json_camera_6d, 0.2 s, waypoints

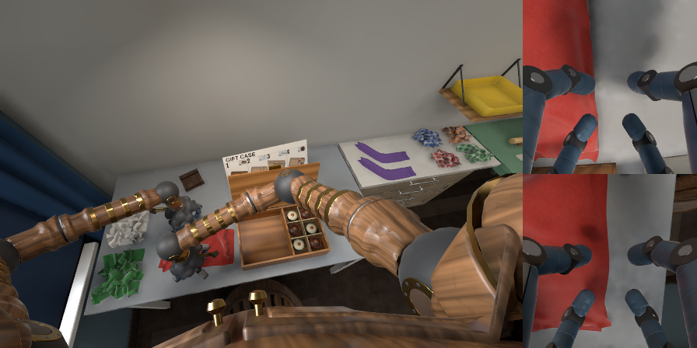R -275 381 862, 0 56 83, -64 64 -43, 60, tips 0 -40 179, 40 0 179, 0 40 179, -40 0 179. L -335 223 967, 0 56 83, -77 -53 36, 55, tips 0 40 178, 35 0 177, 0 -35 177, -35 0 178. Base. Camera 1010, 0 -56 -83
{"right": {"position": [-0.275, 0.381, 0.862], "rotation": [0.768, 0.527, -0.363, -0.640, 0.637, -0.430], "gripper": 0.060, "thumb": [0.000, -0.040, 0.179], "index": [0.040, 0.000, 0.179], "middle": [0.000, 0.040, 0.179], "ring": [-0.040, 0.000, 0.179]}, "left": {"position": [-0.335, 0.223, 0.967], "rotation": [-0.641, 0.638, -0.427, -0.768, -0.530, 0.360], "gripper": 0.055, "thumb": [0.000, 0.040, 0.178], "index": [0.035, 0.000, 0.177], "middle": [0.000, -0.035, 0.177], "ring": [-0.035, 0.000, 0.178]}, "base": [0.000, 0.000, 0.000]}

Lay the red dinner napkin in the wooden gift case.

{"right": {"position": [-0.278, 0.383, 0.867], "rotation": [0.769, 0.528, -0.361, -0.640, 0.636, -0.431], "gripper": 0.061, "thumb": [0.000, -0.040, 0.179], "index": [0.040, 0.000, 0.179], "middle": [0.000, 0.040, 0.179], "ring": [-0.040, 0.000, 0.179]}, "left": {"position": [-0.331, 0.227, 0.970], "rotation": [-0.640, 0.638, -0.427, -0.768, -0.529, 0.360], "gripper": 0.058, "thumb": [0.000, 0.040, 0.179], "index": [0.039, 0.000, 0.178], "middle": [0.000, -0.040, 0.178], "ring": [-0.040, 0.000, 0.179]}, "base": [0.000, 0.000, 0.000]}
